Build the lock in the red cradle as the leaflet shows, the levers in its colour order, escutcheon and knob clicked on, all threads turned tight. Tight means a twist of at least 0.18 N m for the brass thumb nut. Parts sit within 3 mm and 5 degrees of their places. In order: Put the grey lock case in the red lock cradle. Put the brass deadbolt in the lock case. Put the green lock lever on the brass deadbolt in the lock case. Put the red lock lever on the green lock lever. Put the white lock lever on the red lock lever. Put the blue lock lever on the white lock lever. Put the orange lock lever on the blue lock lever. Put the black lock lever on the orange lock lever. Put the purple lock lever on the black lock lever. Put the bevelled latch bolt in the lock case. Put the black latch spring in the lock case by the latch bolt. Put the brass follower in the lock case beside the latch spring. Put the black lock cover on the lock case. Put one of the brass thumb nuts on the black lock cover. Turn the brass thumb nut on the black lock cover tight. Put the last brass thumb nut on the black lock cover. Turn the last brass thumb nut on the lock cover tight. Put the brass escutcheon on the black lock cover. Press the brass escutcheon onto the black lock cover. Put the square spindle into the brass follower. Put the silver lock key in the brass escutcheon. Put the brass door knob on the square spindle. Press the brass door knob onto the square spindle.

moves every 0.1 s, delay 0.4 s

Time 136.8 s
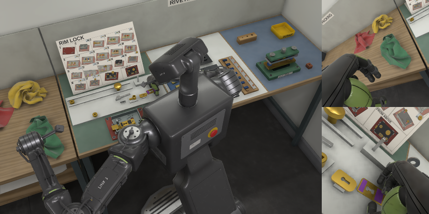C550 R480836563501600499455501589021t517522607i517572607m506544574r490541566l479539560e568784537 L378766422500600500561500420036t515479625i524428626m506428626r490460566l478461560e433731340

R502497499t500504500i501495500
R502493500t500504500i500495500
R501490501t500501499i500498499
R501490500t500503498i500496497m500500497r500500497l500500498
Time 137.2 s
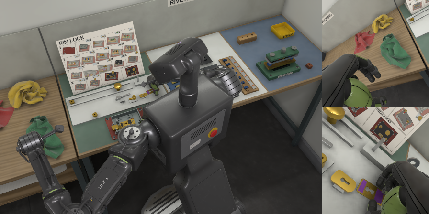C550 R480836564501600499455501589016t517524607i517567608m506544574r490541566l479539560e568784538 L378766422500600500561500420036t515479625i524428626m506428626r490460566l478461560e433731340

R501489500i501496497
R501489501t500505498i501494498m500500497l501500497
R501493501m500500497r500500497l501501497
hold
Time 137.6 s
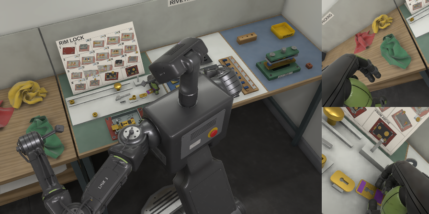C550 R480833563501600499455501589015t517525607i517565609m506544574r490541566l479539560e569783538 L378766422500600500561500420036t515479625i524428626m506428626r490460566l478461560e433731340

Ri501494497m500500497r500500497l500500498
Rm500500497r500500497l500500498
R501498499t500506498i501493497m500500497l500500498
R500490497500500501500t500507497i501492496m500500497r500501498l500501498
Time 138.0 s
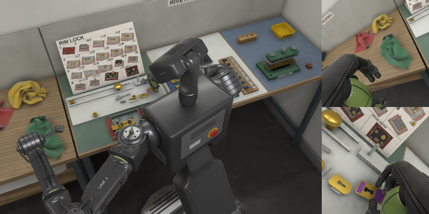C550 R480830564501600499455501589014t517526607i517566609m506544570r490540562l479540556e569783539 L378766422500600500561500420036t515479625i524428626m506428626r490460566l478461560e433731340

R497481492499500502500m500500497r499501498l500501498
R490480478499501504500i502491496m500501498
R482484464498501505500m500501498r499501498
R478490457498501506500l500501499
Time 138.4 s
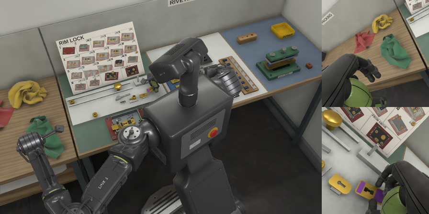C550 R480830563501600499455501589014t517526607i517566609m506544567r490540559l479540554e569783539 L378766422500600500561500420036t515479625i524428626m506428626r490460566l478461560e433731340

R477495456498502507500r500501499e480514491
R478498455498502507500e479514489
R478499455498501507500
R478500455497501507500
